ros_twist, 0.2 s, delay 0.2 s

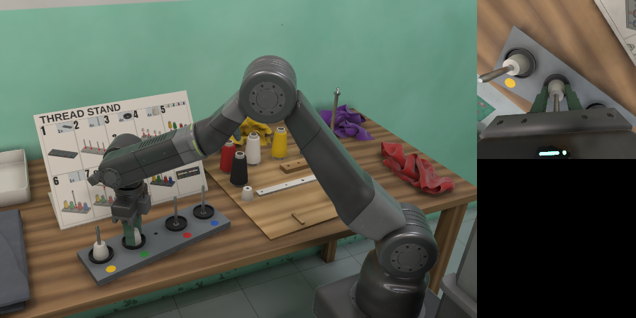R 423 489 45, 0 0 -100, 82 -58 0, 34. Base. Camera -488 649 777, 78 -37 -50, -41 -91 3

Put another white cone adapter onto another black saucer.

twist: {linear: {x: 0.000, y: 0.000, z: 0.000}, angular: {x: 0.00, y: 0.00, z: 0.00}}
gripper: {position: 0.045}
cmd_vel: {linear: {x: 0.000, y: 0.000}, angular: {z: 0.00}}
